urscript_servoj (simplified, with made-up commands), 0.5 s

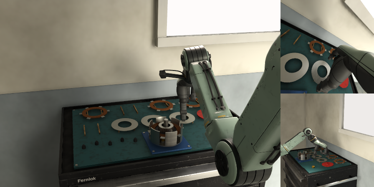R joints 10 18 106 -11 -87 14, 658 -125 45, 1 -1 -100, 89 -46 1, 70, tips 20 -5 148, 20 116 150, 8 53 89, -13 48 79. Torso joints 747. Base. Camera -142 362 476, 87 -34 -37, -37 -93 0
servoj([0.1809, 0.3091, 1.8439, -0.1834, -1.5209, 0.2495])
rq_move(99)
set_thumb([0.020, -0.005, 0.148])
set_index([0.020, 0.116, 0.150])
set_middle([0.008, 0.053, 0.089])
set_ring([-0.013, 0.048, 0.079])
set_torso([0.747])
set_base([0.000, 0.000, 0.0000])

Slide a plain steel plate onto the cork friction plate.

servoj([0.1806, 0.3044, 1.8407, -0.1845, -1.5089, 0.2523])
set_index([0.020, 0.117, 0.150])
set_base([0.000, 0.000, -0.0002])
